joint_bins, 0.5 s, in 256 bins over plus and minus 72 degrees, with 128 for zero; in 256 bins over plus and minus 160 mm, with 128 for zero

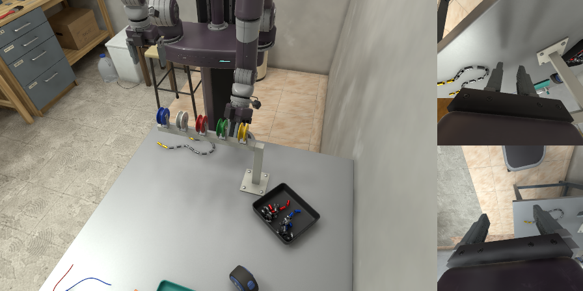R joints -4 -8 10 133 0 44 4, 294 -174 234, 0 0 -100, 0 100 0, 94. L joints -2 28 30 118 -8 -31 -38, 465 158 54, 56 -9 -82, 64 68 36, 31. Torso joints 686. Camera 1099 274 742, -65 -17 -74, -21 98 -4

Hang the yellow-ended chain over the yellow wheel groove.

128 128 128 128 128 128 128 255 96 138 108 106 142 193 104 94 128
